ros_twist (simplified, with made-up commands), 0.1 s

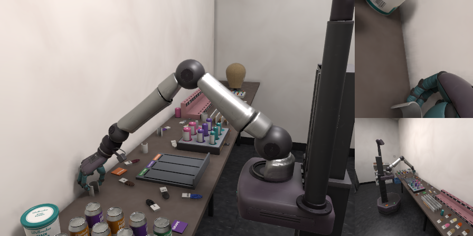R 707 105 41, 19 -15 -97, 63 78 0, 33, tips 15 21 124, 24 70 126, 7 69 125, -10 40 63, -21 39 56. Base. Camera 55 900 642, 33 -89 -33, -94 -34 -3

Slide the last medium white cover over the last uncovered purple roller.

twist: {linear: {x: 0.002, y: -0.004, z: 0.056}, angular: {x: 0.00, y: 0.00, z: 0.00}}
gripper: {position: 0.018}
thumb: {thumb_x: 0.000, thumb_y: 0.000, thumb_z: 0.000}
index: {index_x: 0.000, index_y: 0.000, index_z: 0.000}
middle: {middle_x: 0.000, middle_y: 0.000, middle_z: 0.000}
ring: {ring_x: 0.000, ring_y: -0.001, ring_z: -0.015}
little: {little_x: -0.002, little_y: 0.001, little_z: -0.012}
cmd_vel: {linear: {x: 0.000, y: 0.000}, angular: {z: 0.00}}
